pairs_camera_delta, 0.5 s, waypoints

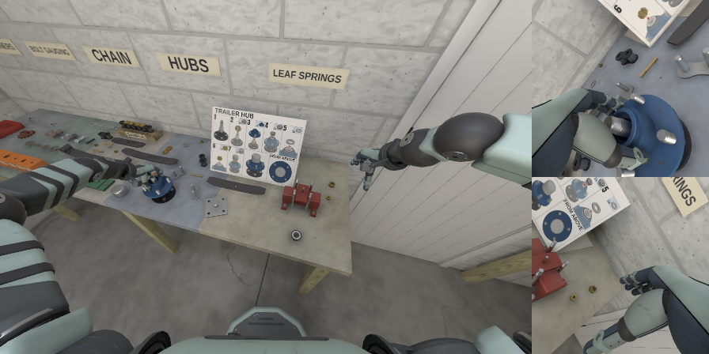R 278 -9 523, 0 67 75, 1 -75 67, 81, tips 13 -10 103, 18 89 104, 3 90 105, -11 90 102. L -457 21 732, 0 66 75, -24 73 -64, 54, tips 12 -5 105, 20 -72 105, 4 -72 106, -8 -36 47. Base. Camera 647, 0 -67 -75

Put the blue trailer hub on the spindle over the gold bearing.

R: position x=-1 y=-1 z=+1 | L: position x=+0 y=+2 z=+0 rotation rx=-0.2 ry=+0.3 rz=-0.4 grip=+19 thumb thumb_x=+0 thumb_y=+8 thumb_z=-1 index index_x=+0 index_y=-10 index_z=+0 middle middle_x=+1 middle_y=-10 middle_z=+0 ring ring_x=+0 ring_y=+1 ring_z=+4 | base forward=+0 left=+0 turn_left=+0.0
